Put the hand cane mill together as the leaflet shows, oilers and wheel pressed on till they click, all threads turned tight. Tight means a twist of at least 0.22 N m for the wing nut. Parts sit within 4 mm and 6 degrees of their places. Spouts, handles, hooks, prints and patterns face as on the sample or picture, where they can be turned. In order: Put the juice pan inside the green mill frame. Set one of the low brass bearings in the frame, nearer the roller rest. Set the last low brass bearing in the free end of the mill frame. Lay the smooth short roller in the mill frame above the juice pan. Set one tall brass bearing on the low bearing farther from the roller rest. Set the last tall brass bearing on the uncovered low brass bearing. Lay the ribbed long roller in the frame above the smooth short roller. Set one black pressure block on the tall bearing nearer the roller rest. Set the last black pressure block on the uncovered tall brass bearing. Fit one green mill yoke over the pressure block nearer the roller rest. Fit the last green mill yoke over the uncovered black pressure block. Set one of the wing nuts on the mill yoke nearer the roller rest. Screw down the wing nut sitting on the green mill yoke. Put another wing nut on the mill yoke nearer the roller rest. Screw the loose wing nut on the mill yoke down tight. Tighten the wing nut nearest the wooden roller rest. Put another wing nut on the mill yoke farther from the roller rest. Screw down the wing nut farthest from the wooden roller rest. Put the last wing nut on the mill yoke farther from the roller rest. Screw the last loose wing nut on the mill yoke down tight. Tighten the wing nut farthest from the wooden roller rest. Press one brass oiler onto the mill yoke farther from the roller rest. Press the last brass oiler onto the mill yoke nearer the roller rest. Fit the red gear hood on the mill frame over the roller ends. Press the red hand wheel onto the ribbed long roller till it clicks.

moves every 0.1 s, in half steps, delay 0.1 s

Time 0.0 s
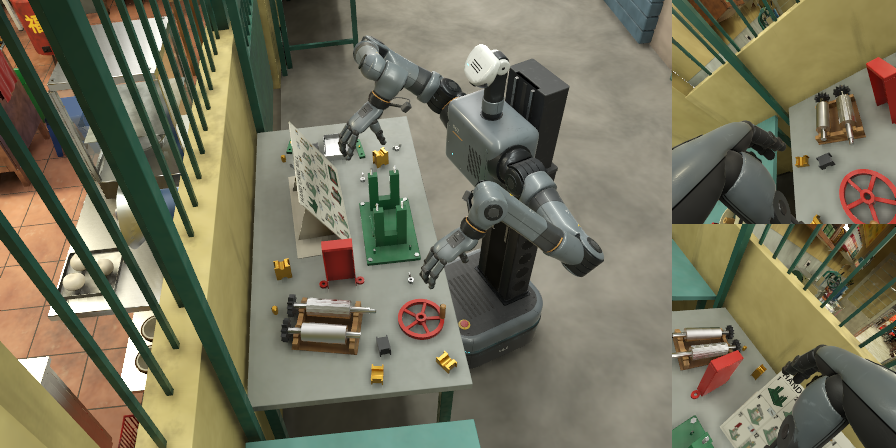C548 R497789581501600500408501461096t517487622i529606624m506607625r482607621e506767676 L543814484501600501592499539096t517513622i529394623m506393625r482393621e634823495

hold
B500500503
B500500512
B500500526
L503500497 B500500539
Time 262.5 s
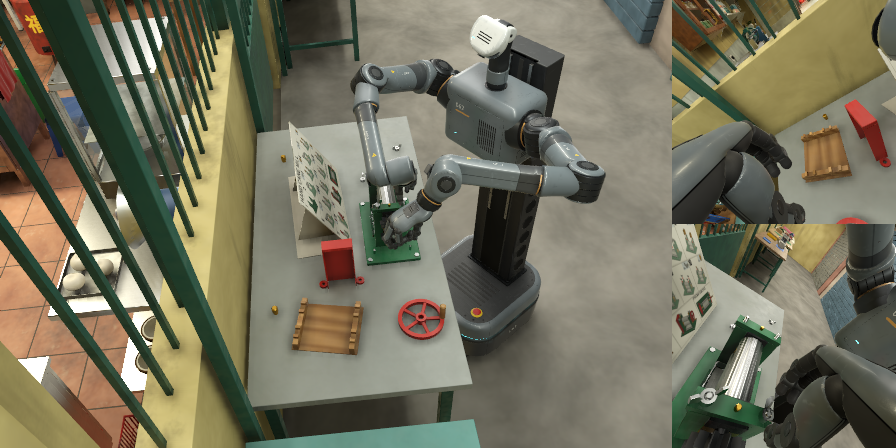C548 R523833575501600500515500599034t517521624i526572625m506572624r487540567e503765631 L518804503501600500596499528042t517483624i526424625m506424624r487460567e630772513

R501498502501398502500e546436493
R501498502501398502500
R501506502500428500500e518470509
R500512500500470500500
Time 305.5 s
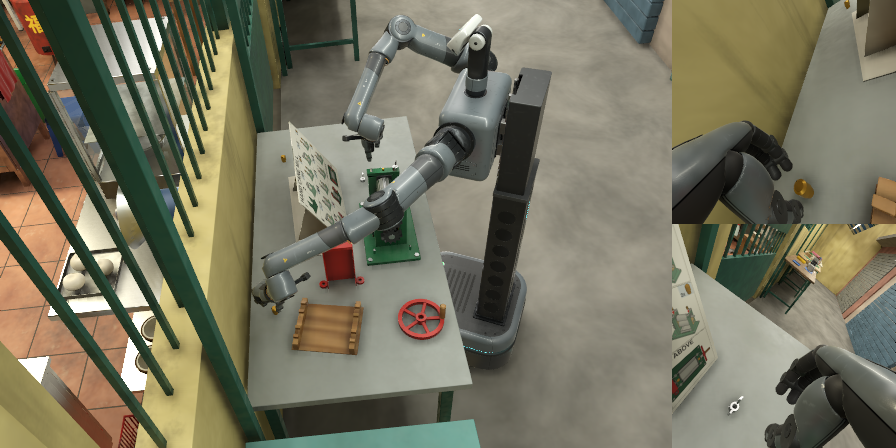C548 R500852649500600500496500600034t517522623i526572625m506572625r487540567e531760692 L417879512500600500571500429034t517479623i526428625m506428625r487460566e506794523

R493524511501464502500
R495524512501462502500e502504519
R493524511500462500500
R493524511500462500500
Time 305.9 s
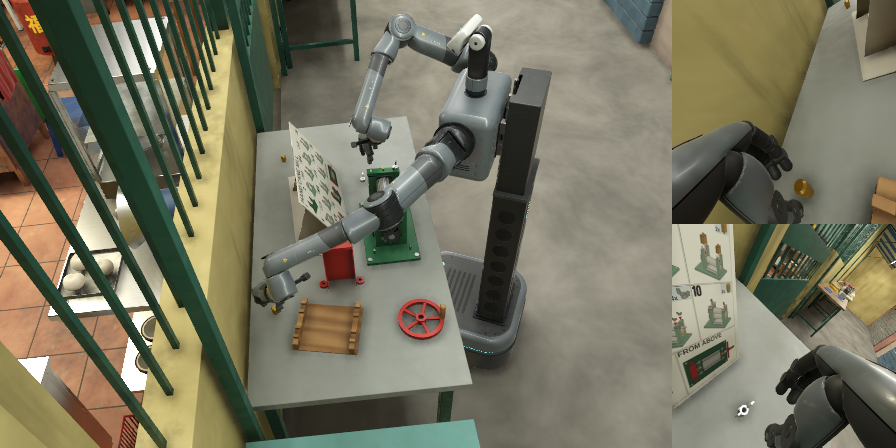C548 R498857651500600500472500596034t517522623i526572625m506572625r487540567e532760694 L417879512500600500571500429034t517479623i526428625m506428625r487460566e506794523

R493524511500462500500
R495524509500462500500
R495524509500462500500
R494524508498464501500
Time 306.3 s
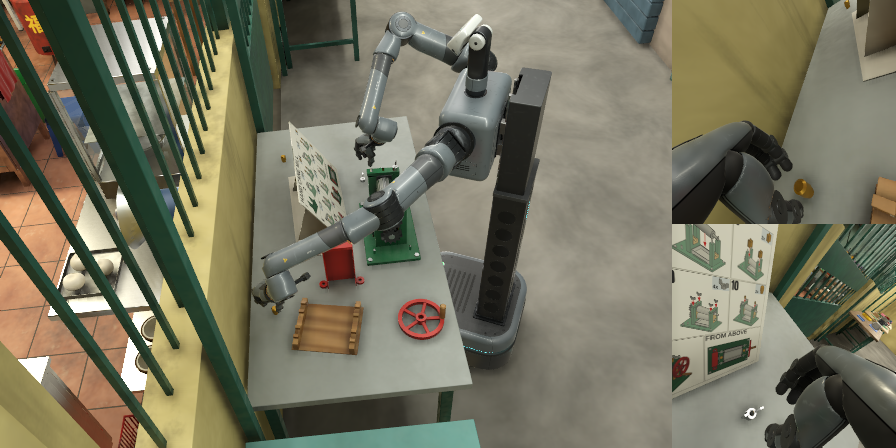C548 R497863653500600500442500582034t517522623i526572625m506572625r487540567e533761699 L417879512500600500571500429034t517479623i526428625m506428625r487460566e506794523

R495526507498464501500
R496526508501462502500
R495524507501462502500
R495526507500462500500
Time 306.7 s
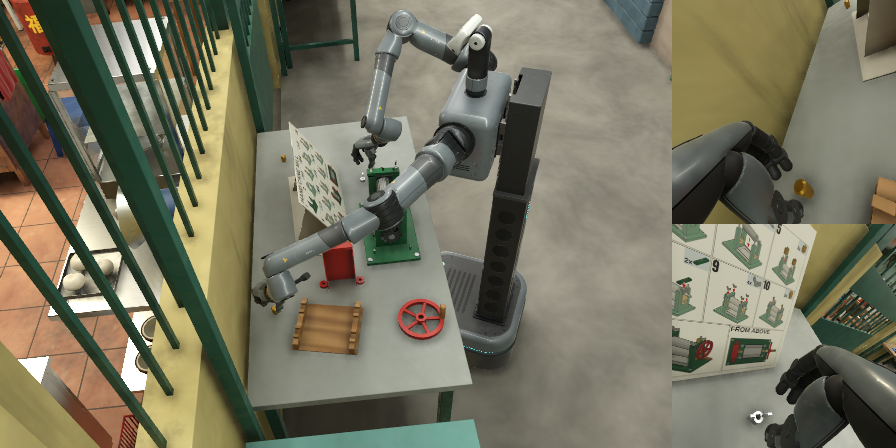C548 R496868655500600500424500565034t517522623i526572625m506572625r487540567e534761701 L417879512500600500571500429034t517479623i526428625m506428625r487460566e506794523

R495526507500462500500
R495526507500464500500
R497526505500462500500
R495526507500462500500
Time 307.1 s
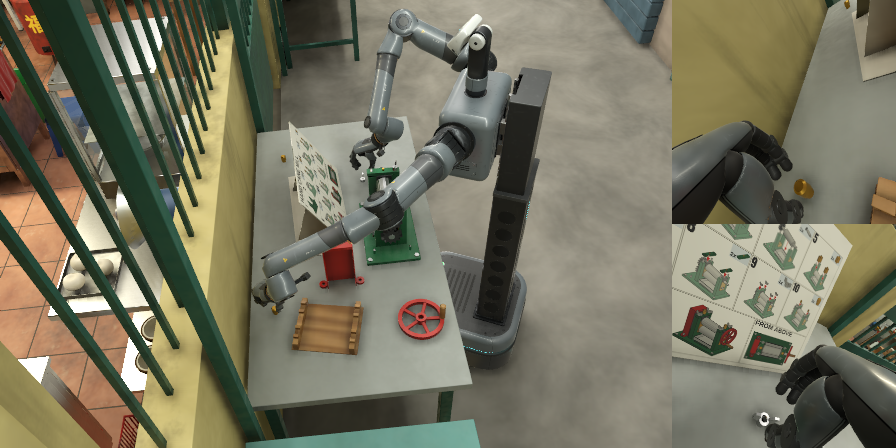C548 R495874656500600500409500540034t517522623i526572625m506572625r487540567e535762705 L417879512500600500571500429034t517479623i526428625m506428625r487460566e506794523

R497522505500466500500
R498520504500470500500
R498516504500478500500
R498510501500486500500
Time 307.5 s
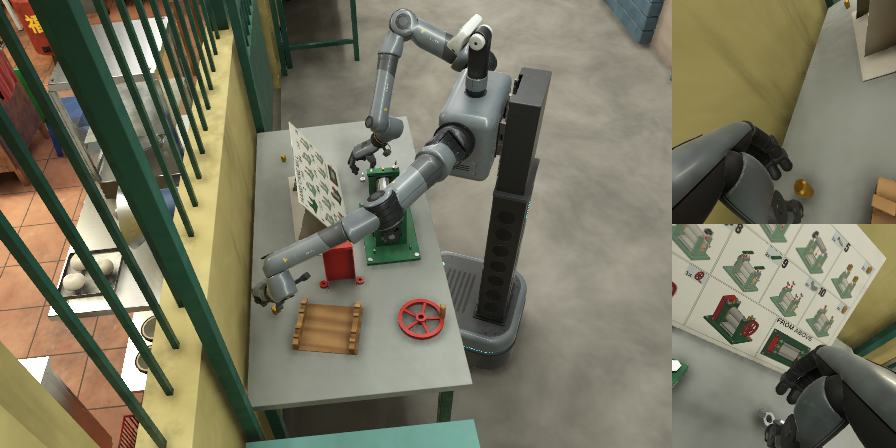C548 R494879657500600500401500515034t517522623i526572625m506572625r487540567e536763708 L417879512500600500571500429034t517479623i526428625m506428625r487460566e506794523

R498504501
hold
hold
hold
R501506502
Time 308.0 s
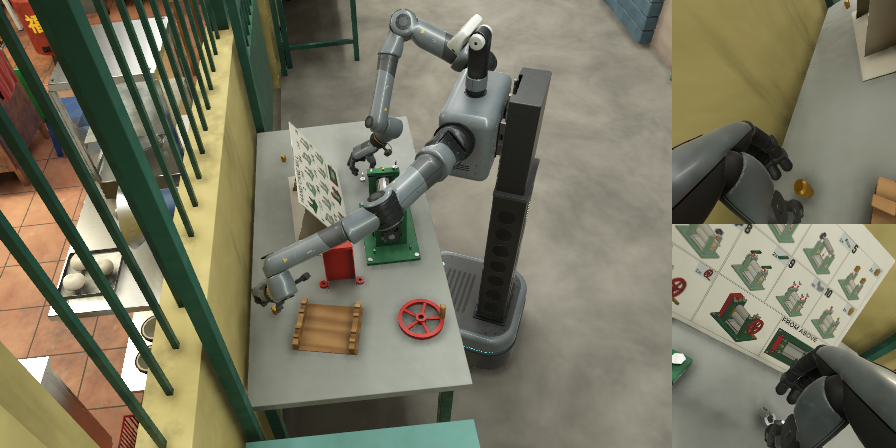C548 R494880657500600500401500512034t517522623i526572625m506572625r487540567e536763708 L417879512500600500571500429034t517479623i526428625m506428625r487460566e506794523

R501516504501498502500
R502526506
R504532507498498501500
R502530506
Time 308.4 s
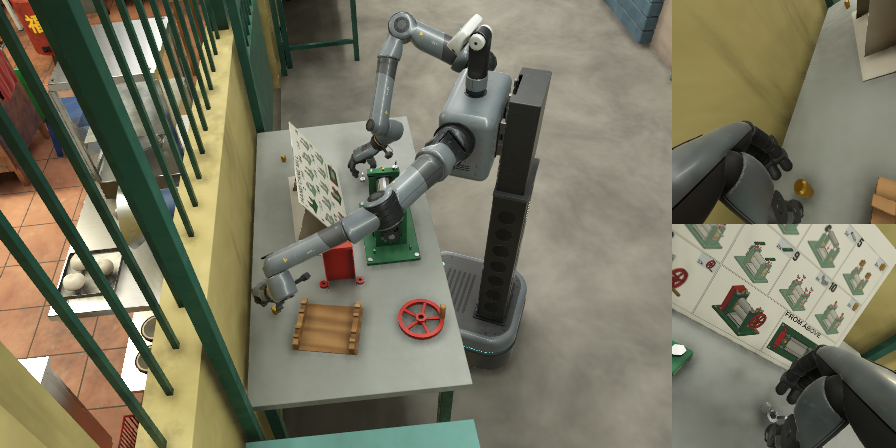C548 R494885658500600500401500511034t517522623i526572625m506572625r487540567e534767709 L417879512500600500571500429034t517479623i526428625m506428625r487460566e506794523

R501526502
R500520500
R500514500
hold
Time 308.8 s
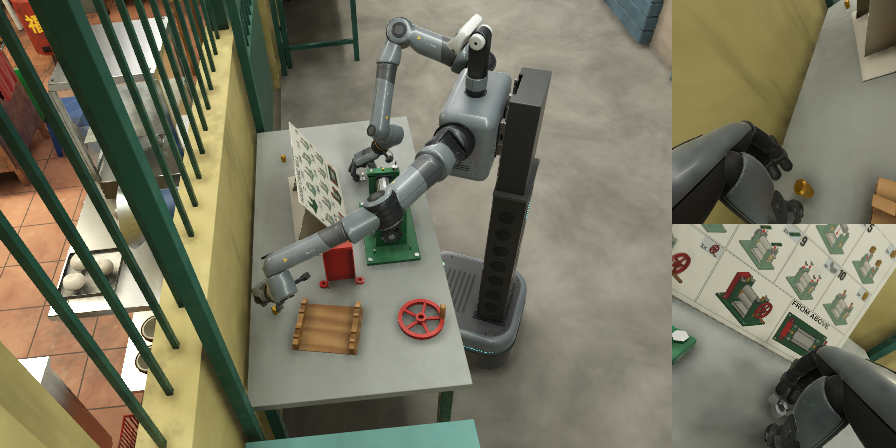C548 R494889658499600500401500511034t517522623i526572625m506572625r487540567e533771709 L417879512500600500571500429034t517479623i526428625m506428625r487460566e506794523

hold
Rt500502500i500497500m500497500
Rt500505500i500495500m500495500
Rm500495500
Rt500504500i500495500m500495500
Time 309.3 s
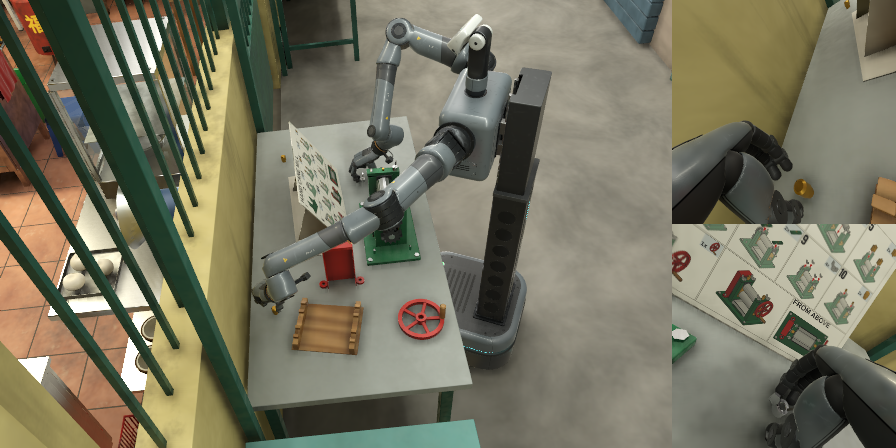C548 R494890658499600500401499511028t517524623i526569625m506568625r487540567e533771709 L417879512500600500571500429034t517479623i526428625m506428625r487460566e506794523

Rt500504500i500495500m500495500
Ri500495500m500495500
Rt500504500i500495500m500495500
Rt500504500i500495500m500495500
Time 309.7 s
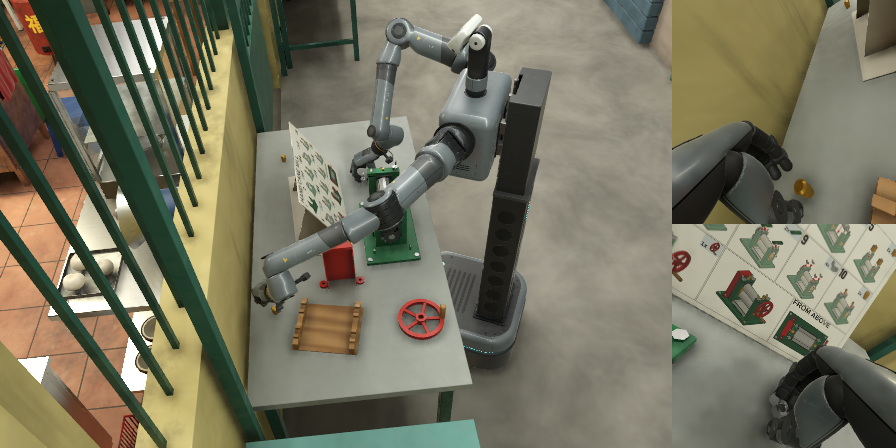C548 R494890658499600500401499511018t517529623i525563625m506562625r487540567e533771709 L417879512500600500571500429034t517479623i526428625m506428625r487460566e506794523

Rt500504500i500495500m500495500
Rt500502500i499495500m500495500
Rt500504499i500498499m500498499
Rt501512497i500495498m500496498r500500498
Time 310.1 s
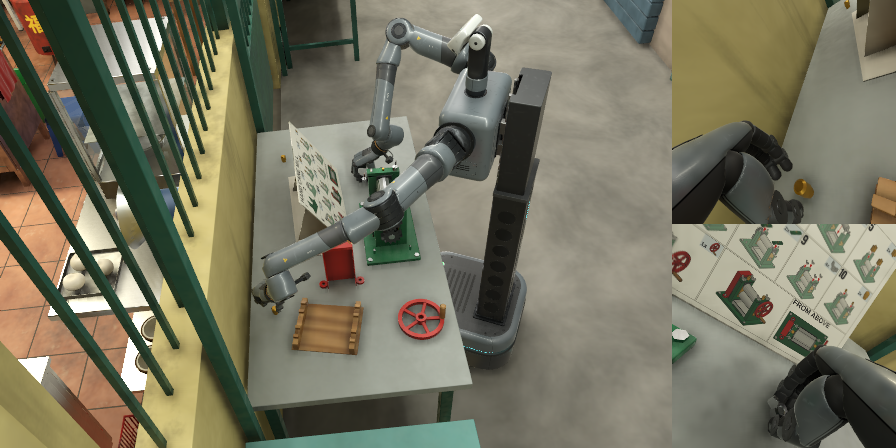C548 R494889658499600500401499511012t517530624i525559625m506558625r487540567e533771709 L417879512500600500571500429034t517479623i526428625m506428625r487460566e506794523

Rt502519494i499493497m500493496r500500497
Rt502520493i499491496m500492495r500500497
Rt503520493i499489496m500490495r500500497
R500492500r500500497
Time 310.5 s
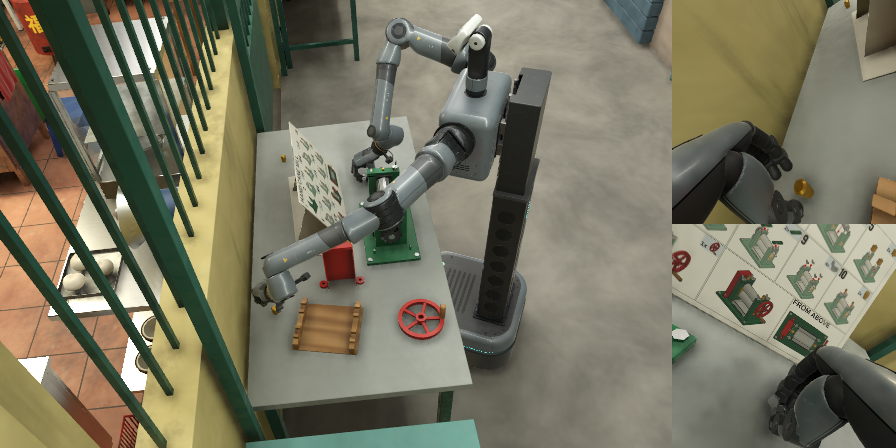C548 R494890658499600500401499511009t516533623i525559624m506557624r487540564e533771709 L417879512500600500571500429034t517479623i526428625m506428625r487460566e506794523

R500482497t502513497i499491498m500494498r500500497
R502462490t502513496r500500497
R505442483500502500500r500500497e514450489
R507422474500504500500
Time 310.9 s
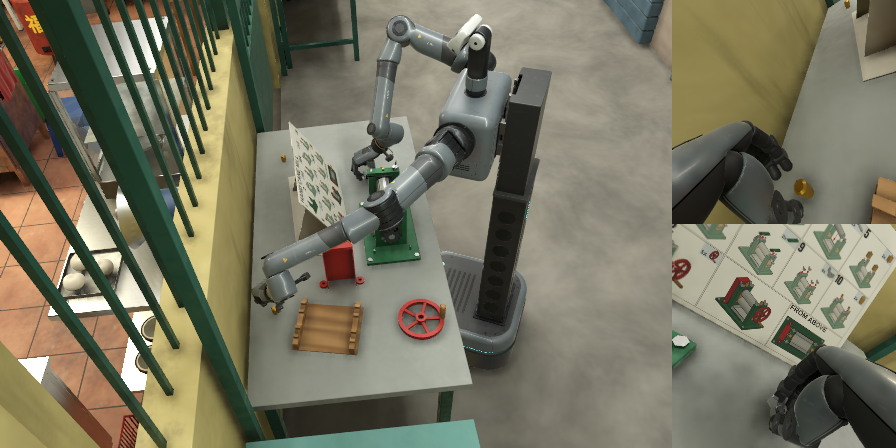C548 R494884657499600500401499511009t516533623i525559625m506557625r487540560e535765708 L417879512500600500571500429034t517479623i526428625m506428625r487460566e506794523

R508408465502506499500r500501498
R510402458502508499500t502514496m500493497
R510402453499508498500t502516494i499490496m500492496r500501499
R509406448499508498500t503518494i499489496m500491496r500501499
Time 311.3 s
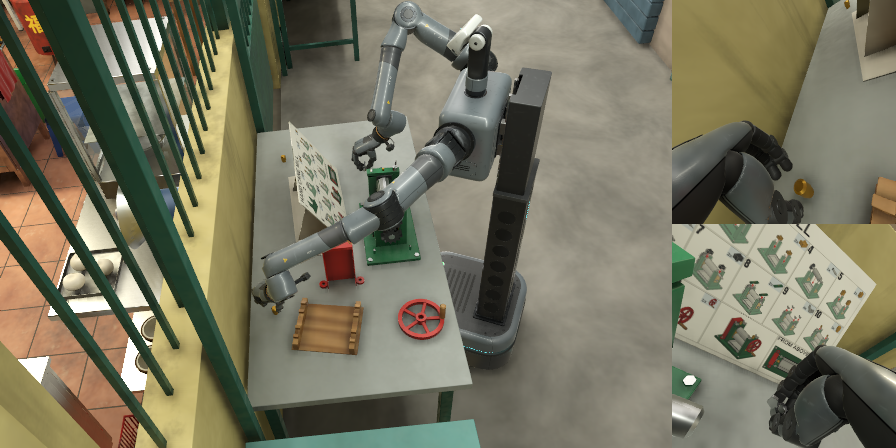C548 R496866650499600500401499516009t516533623i525559625m506557625r487541558e539754705 L417879512500600500571500429034t517479623i526428625m506428625r487460566e506794523

R510408443500508500500t503519494r500501499
R512414436500508500500i499489496r500501499
R513420430499508498500t503519493
R513430425499508498500
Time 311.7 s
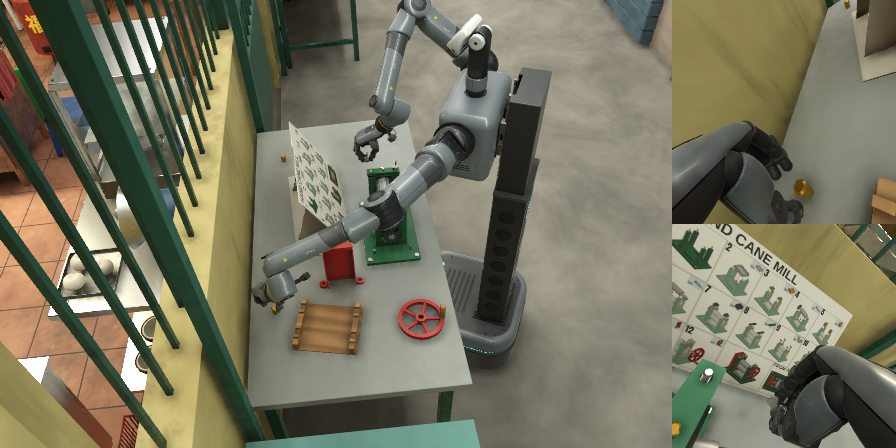C548 R498846638499600500402499522008t516533623i525559625m506557624r486542557e544744700 L417879512500600500571500429034t517479623i526428625m506428625r487460566e506794523

R514446422500508500500
R513470427500506500500e493488438
R512488441500504500500
R506502464500504500500
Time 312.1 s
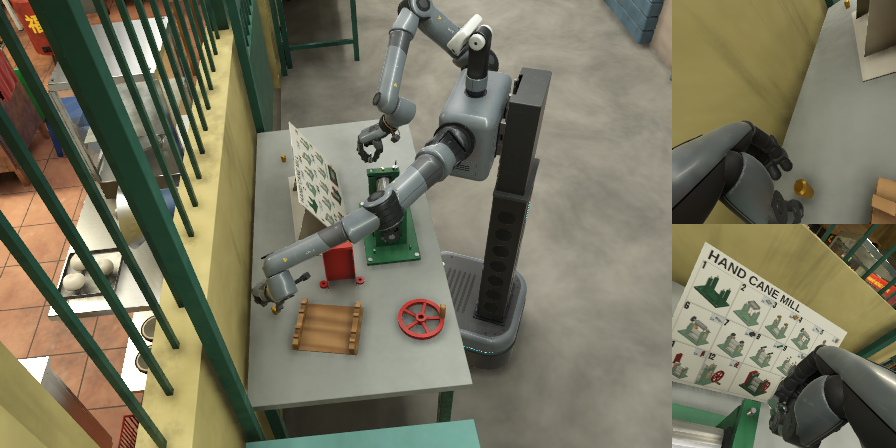C548 R501835620500600500404500528008t517533623i525559625m506557625r486543556e543740686 L417879512500600500571500429034t517479623i526428625m506428625r487460566e506794522

R502508483
R500506497
hold
hold
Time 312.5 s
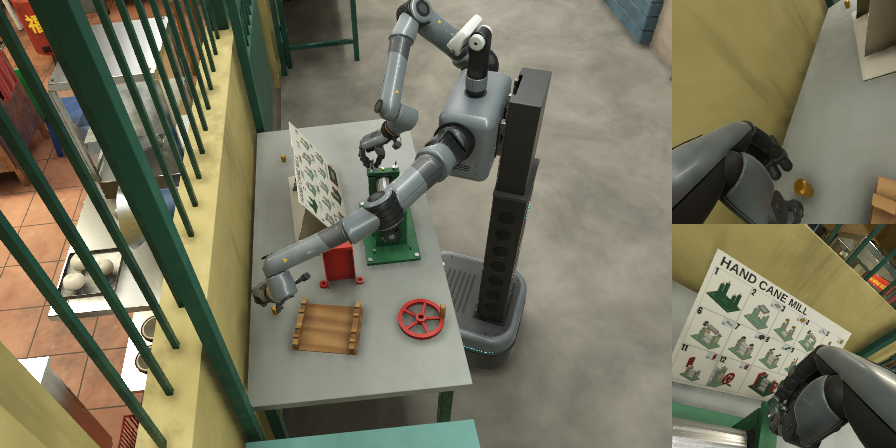C548 R502836616500600500404500529008t517533623i525559625m506557625r486543556e542741684 L417879512500600500571500429034t517479623i526428625m506428625r487460566e506794522

R500500500
hold
R498502501
R497504503
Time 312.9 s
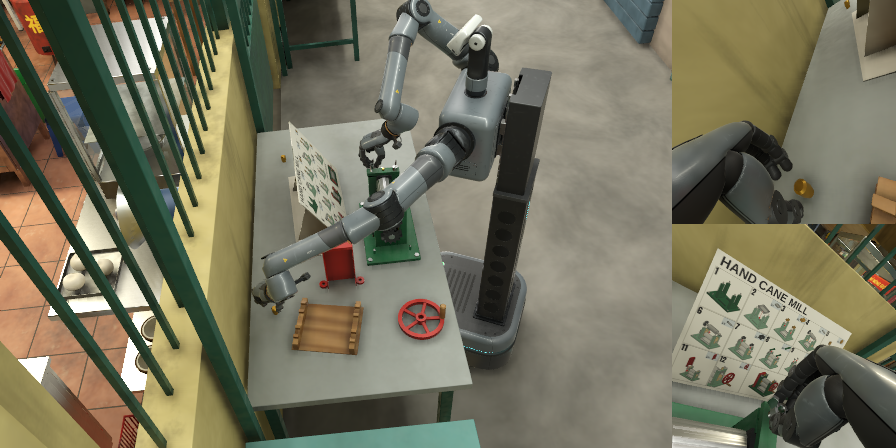C548 R502836617500600500404500529008t517533623i525559625m506557625r486543556e542741684 L417879512500600500571500429034t517479623i526428625m506428625r487460566e506794522

R498506504
R498508504498500501500
R497510503
R498512501
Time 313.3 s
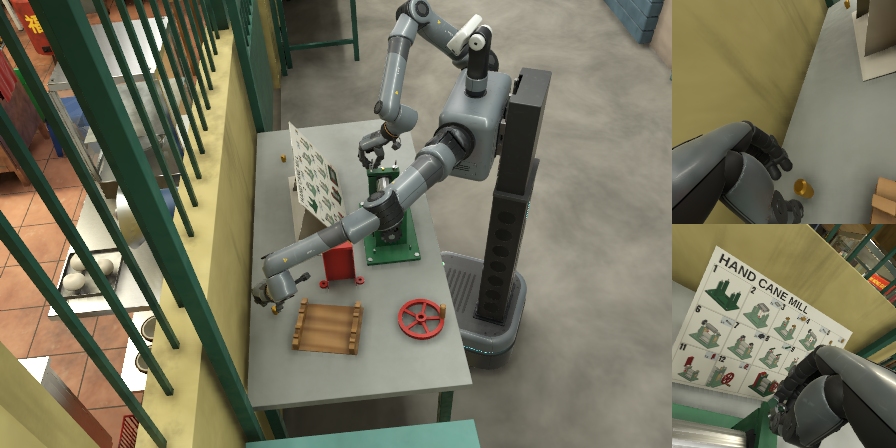C548 R501837617499600500404499529008t517533623i525559625m506557625r486543556e542741684 L417879512500600500571500429034t517479623i526428625m506428625r487460566e506794522

R498512501
R500510503
R501510502
R500508500
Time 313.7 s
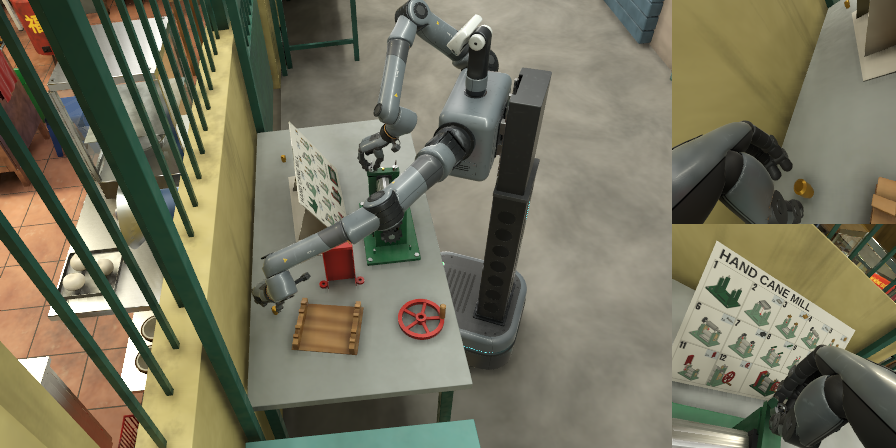C548 R501840617499600500404499529008t517533623i525559625m506556624r486543556e541743683 L417879512500600500571500429034t517479623i526428625m506428625r487460566e506794522

R500506500
R500500500
hold
hold
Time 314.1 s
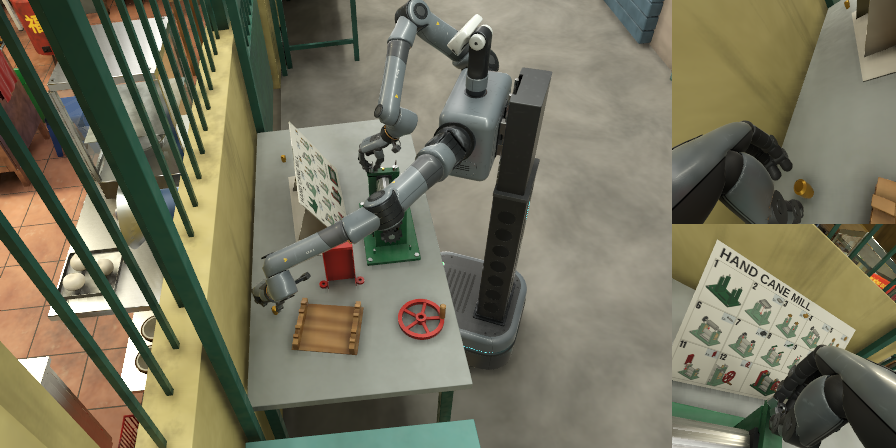C548 R501840617499600500404499529008t517533623i525559625m506556624r486543556e541743683 L417879512500600500571500429034t517479623i526428625m506428625r487460566e506794522

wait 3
Rt502512497i499493498m500496499
R498500501t500502500i500499500m500499500
Rt500499500i500501500m500501500
Rt500499500i500502500m500502500
Rt500499500i500502500m500503500
Rt500498500i500503500m500503500
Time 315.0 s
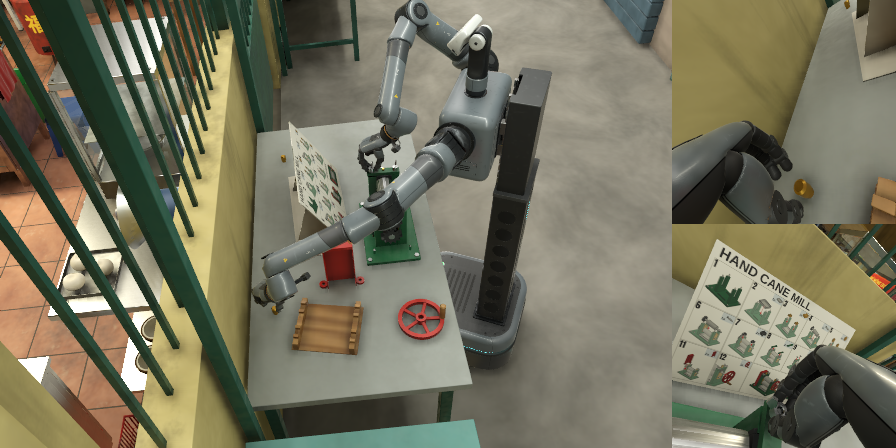C548 R501840618499600500404499529013t516530624i525561625m506557624r486543556e541743683 L417879512500600500571500429034t517479623i526428625m506428625r487460566e506794522

Rt500496500i500505500m500507500r500499503
Rr500498506
Rt500499500r500498507
Rt500502500i500500499r500499506
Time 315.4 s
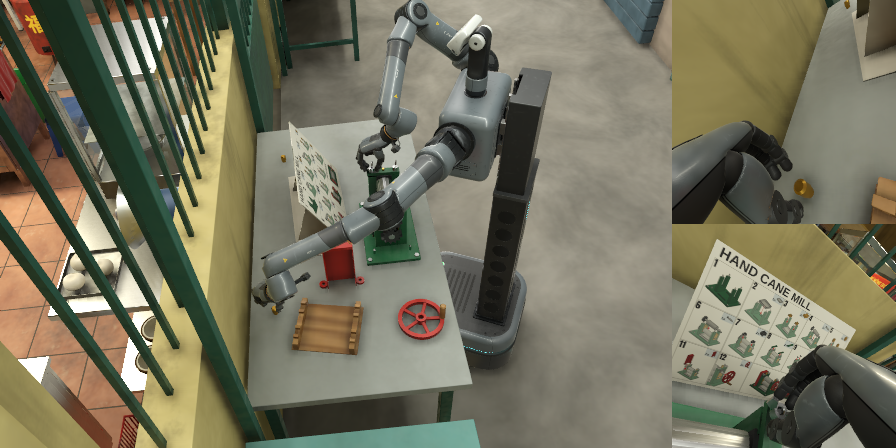C548 R501840618499600500404499529022t516526624i525566625m506564625r487541562e541743683 L417879512500600500571500429034t517479623i526428625m506428625r487460566e506794522

Rr500500504
Rr500500503e489516514
Re481530524
Rt500497500i500503500m500503500e481530524
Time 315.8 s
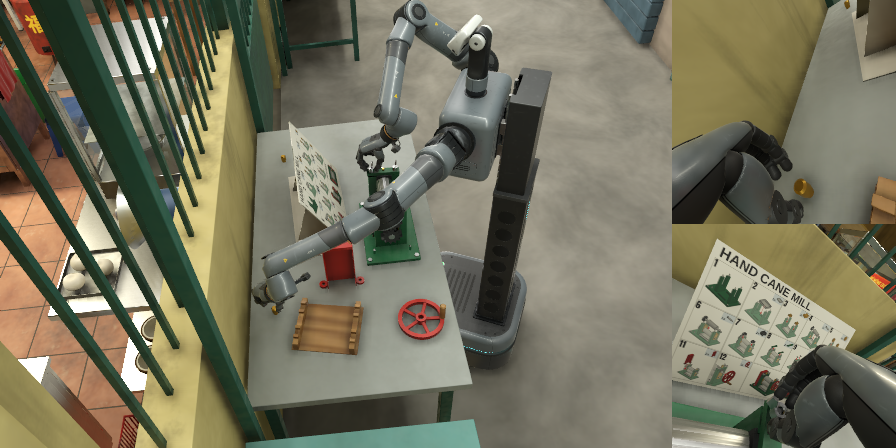C548 R501840617499600500404499529020t516528624i525565624m506565625r487540566e540744684 L417879511500600500571500429034t517479623i526428625m506428625r487460566e506794522

R497496500t500492500i501508500m500509500
R493492495500500497500t500489500i501510500m500511500
R487492490
R481494487
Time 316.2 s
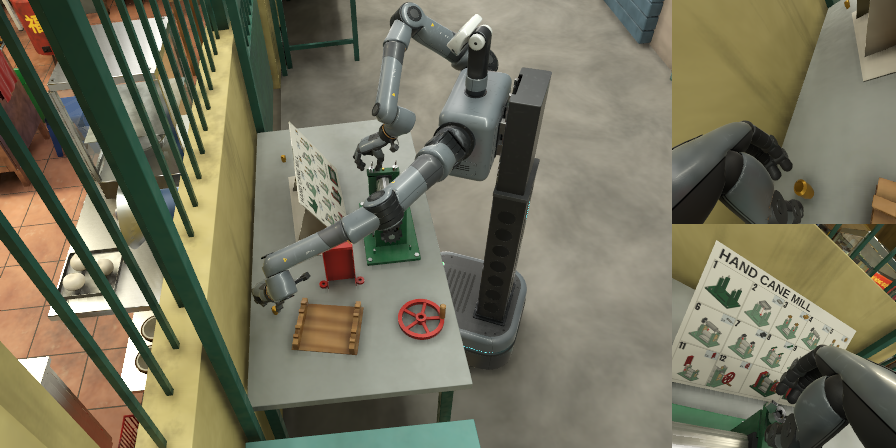C548 R499839616501600500404501529040t516519624i526574624m506575625r487540567e537748687 L417879512500600500571500429034t517479623i526428625m506428625r487460566e506794523

R473496489m500501500
R464498494
R457500507
R454500522t501502500
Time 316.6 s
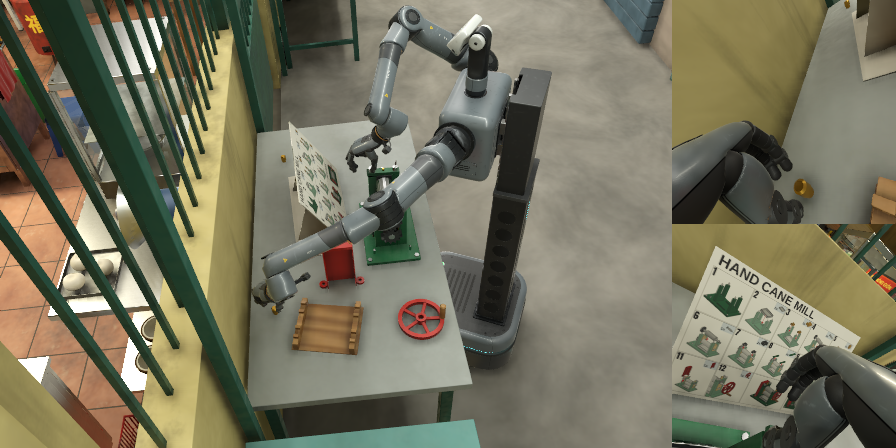C548 R493838615501600500404501529045t516515624i526575624m506576625r487540567e536750686 L417879512500600500571500429034t517479623i526428625m506428625r487460566e506794522

R468500539
R492500553t500506499
R524500548t499505499
R545500530t498503499
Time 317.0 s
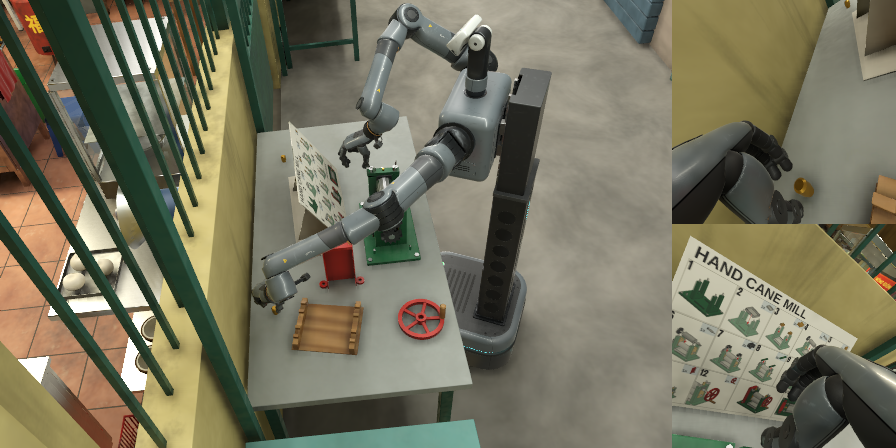C548 R490838624501600499404501529040t519519623i526575624m506576625r487540567e537750694 L417879511500600500571500429034t517479623i526428625m506428625r487460566e506794522

R552500501
R547502475
R524502454t499497501
R500500446t499496501
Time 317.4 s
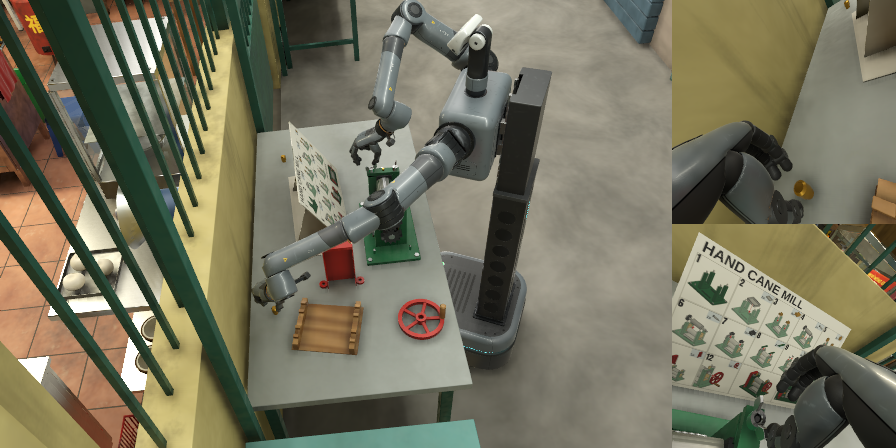C548 R498839621500600500404500529038t516522623i526575624m506576625r487540567e538748691 L417879512500600500571500429034t517479623i526428625m506428625r487460566e506794523

R475500456t500495501
R456500474t502496501
R448500503t503499500
R454500530t504502500
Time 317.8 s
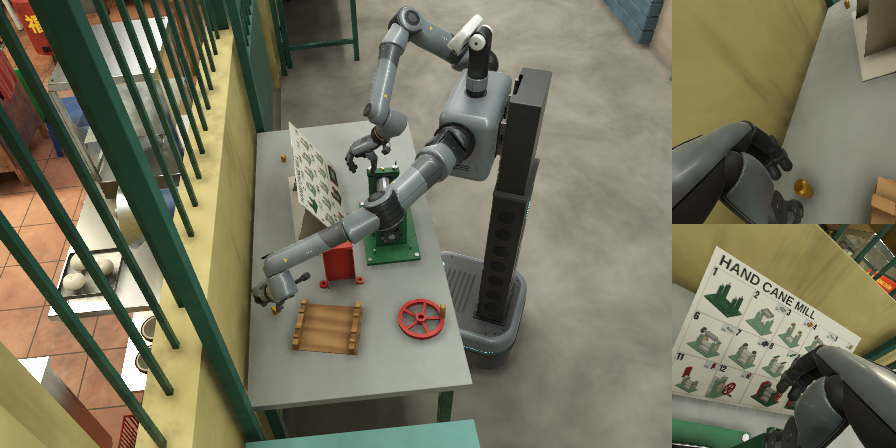C548 R492839614501600500404501529046t515513624i526575624m506576625r487540567e535751685 L417879512500600500571500429034t517479623i526428625m506428625r487460566e506794523

R475500549t503505500
R502500556t501506500
R531500544501500502500t499506500
R550500524t498504499
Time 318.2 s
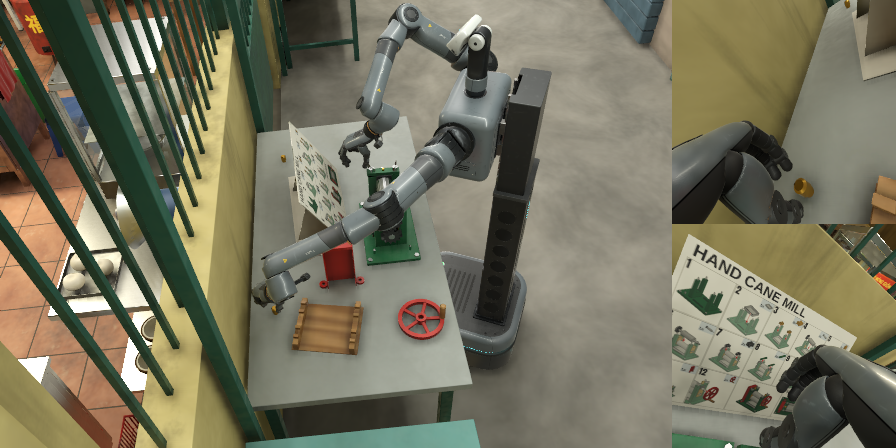C548 R490839624500600500404500529041t520519624i526575624m506576625r487540567e537750694 L417879512500600500571500429034t517479623i526428625m506428625r487460566e506794522

R552500494t497501499
R542502469t497498500
R519502451t497496500
R493500447t499494501
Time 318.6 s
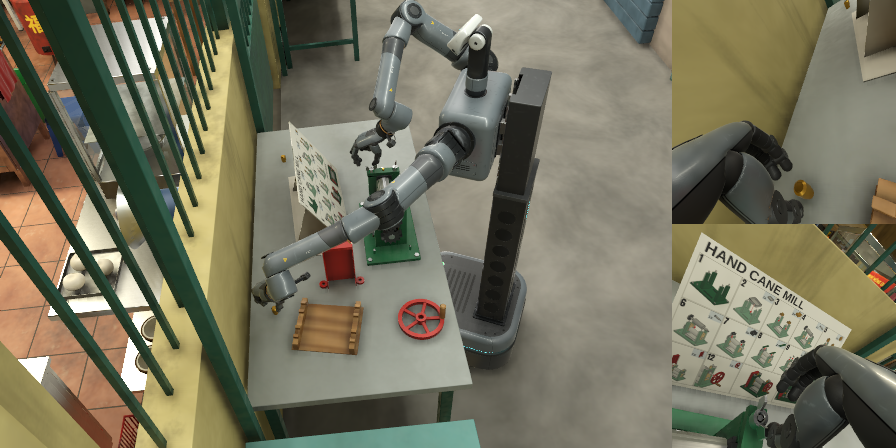C548 R498839620500600500404500529038t515522623i526575624m506576625r487540567e537749690 L417879512500600500571500429034t517479623i526428625m506428625r487460566e506794523

R468500461
R451500481t503497500
R449500511t504500500
R459500536t503503500e505500525
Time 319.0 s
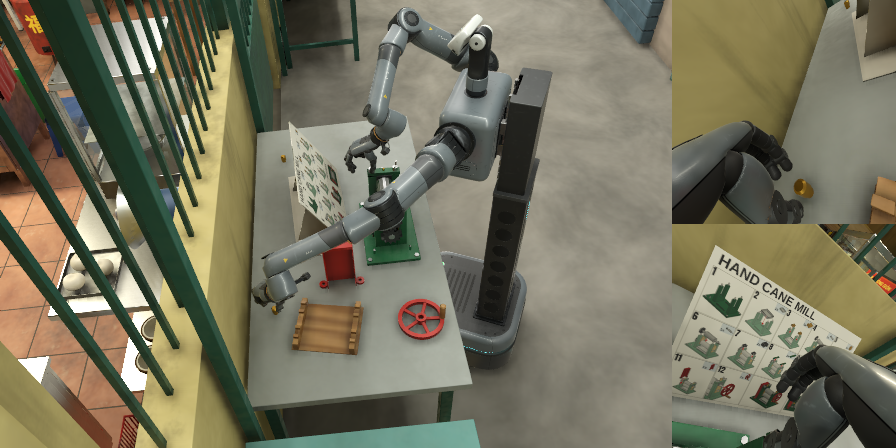C548 R490839615500600500404500529047t516512624i526575624m506576625r487540567e535752686 L417879511500600500571500429034t517479623i526428625m506428625r487460566e506794522

R483500552t502505500
R512500555t500506500
R537500539t499506500
R551502515t497503500
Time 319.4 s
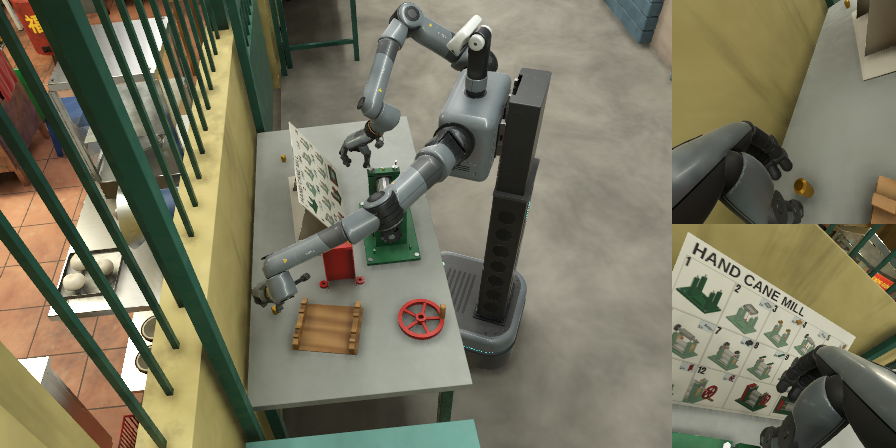C548 R491839625500600500404500529040t520519624i526575624m506576625r487540567e538750694 L417879512500600500571500429034t517479623i526428625m506428625r487460566e506795522

R548502486
R536500462t497497500
R514500450500504500500
R488500450500512500500t500495500
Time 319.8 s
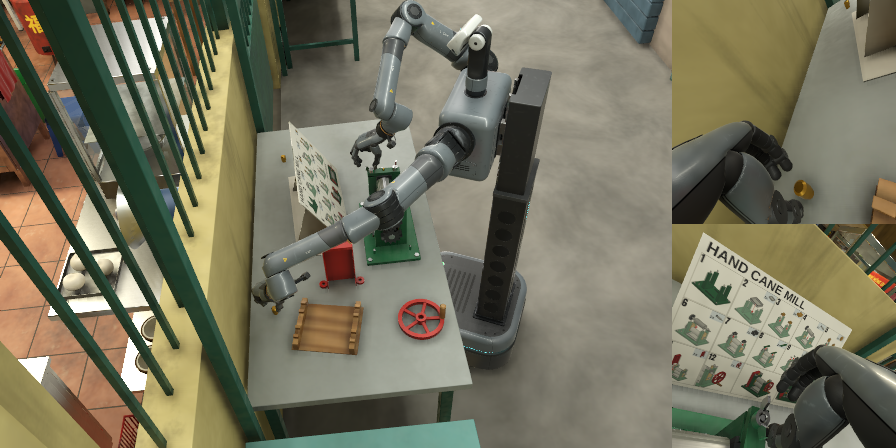C548 R499839621500600500404500529037t515522623i526575624m506576625r487540567e538748691 L417879512500600500571500429034t517479623i526428625m506428625r487460566e506795523

R465500469499520498500t502495500
R451500494500528500500
R453500525500532500500t504501500
R467500548498532501500t504504500
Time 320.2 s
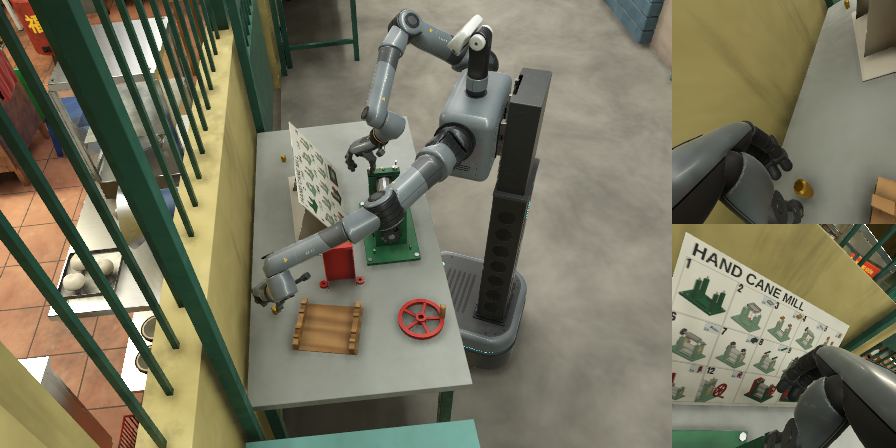C548 R492839616501600501410500545047t515512623i526575624m506576625r487540567e535751683 L417879512500600500571500429034t517479623i526428625m506428625r487460566e506794522

R493500560498532501500t503506500
R520500559500532500500t501508500
R543500540501532502500t498508500
R557500516501532502500t496506500
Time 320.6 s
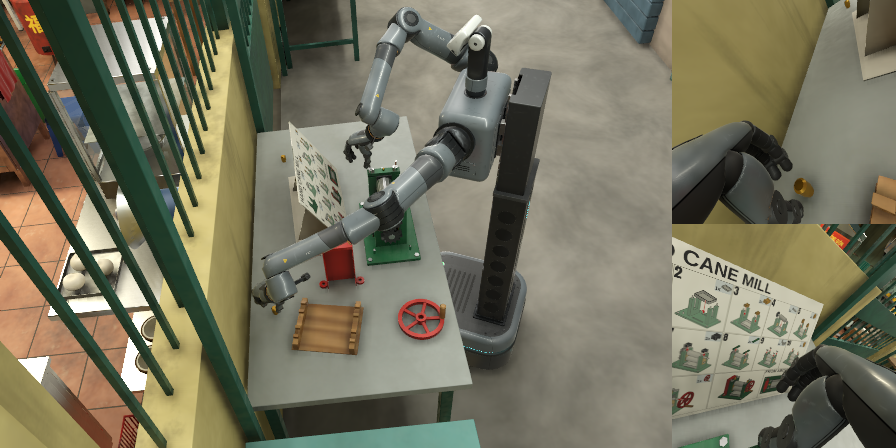C548 R493839628500600500426500567040t522519624i526575624m506576625r487540567e536750686 L417879512500600500571500429034t517479623i526428625m506428625r487460566e506795522

R554500487502530499500t495502500
R539502463502530499500t495498500
R510502453500530500500t496495500e491510438
R486502455500530500500t497492500e489518442
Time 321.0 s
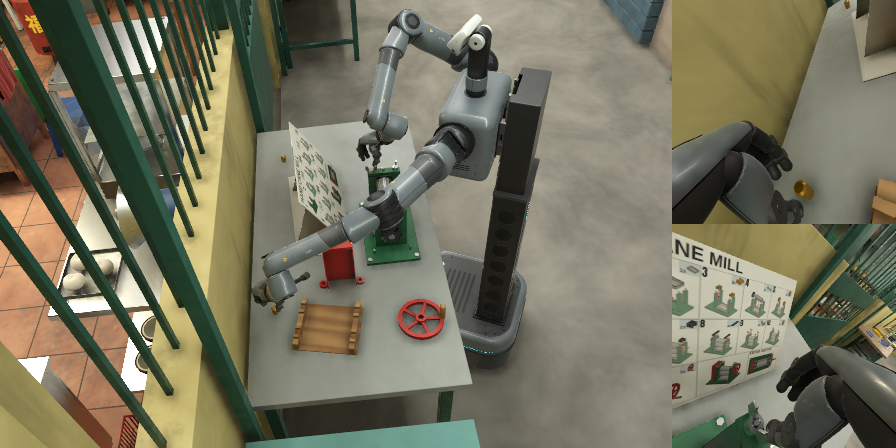C548 R501839623500600500443500582034t515526623i526575624m506576625r487540567e535751677 L417879512500600500571500429034t517479623i526428625m506428625r487460566e506794523

R466500474500532500500t500490501e482532466
R453500497499532498500t503490501
R461502519498528501500t505494501
R474502532498524501500t508500500
